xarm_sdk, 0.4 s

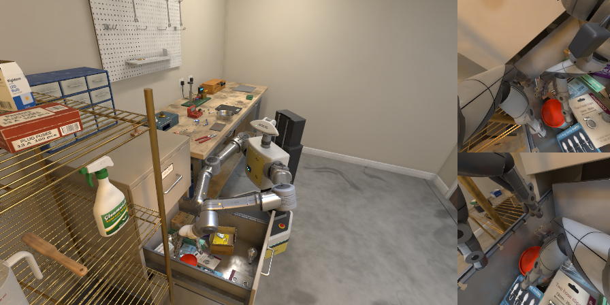R 706 381 585, 21 73 -65, 91 -39 -14, 104, tips 9 -10 133, 25 112 135, 6 113 135, -11 113 131. L 707 391 663, 1 1 -100, -68 73 0, 104, tips 9 10 133, 25 -112 135, 6 -113 135, -11 -113 131. Camera 886 1086 1578, -40 -77 -49, -90 42 6
right.set_servo_cartesian([706.4, 381.1, 585.2, -168.1, -48.1, 57.9])
right.set_gripper_position(850)
right.move_thumb(8.8, -10.0, 133.0)
right.move_index(24.9, 112.3, 134.9)
right.move_middle(6.5, 112.7, 135.3)
right.move_ring(-11.4, 113.1, 131.3)
left.set_servo_cartesian([707.3, 391.3, 663.1, 179.9, 1.1, -136.9])
left.set_gripper_position(850)
left.move_thumb(8.8, 9.9, 133.1)
left.move_index(24.9, -112.4, 134.8)
left.move_middle(6.5, -112.6, 135.3)
left.move_ring(-11.3, -113.2, 131.3)

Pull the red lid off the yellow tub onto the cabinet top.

right.set_servo_cartesian([706.5, 380.3, 541.6, -168.0, -47.9, 57.9])
right.move_thumb(8.8, -9.9, 133.1)
right.move_index(24.9, 112.2, 134.9)
right.move_middle(6.5, 112.7, 135.4)
right.move_ring(-11.4, 113.0, 131.4)
left.set_servo_cartesian([708.2, 391.2, 618.9, 179.8, 1.0, -136.9])
left.move_index(24.9, -112.5, 134.8)
left.move_middle(6.5, -112.5, 135.3)
